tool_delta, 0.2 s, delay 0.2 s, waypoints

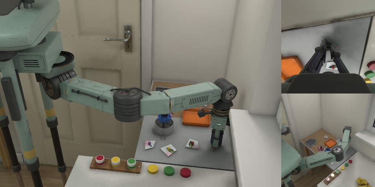R 299 857 978, 0 100 0, -31 0 -95, 11. Base. Camera 883, 0 54 84, 100 0 0

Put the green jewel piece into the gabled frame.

R500500476500500500495 B500500500
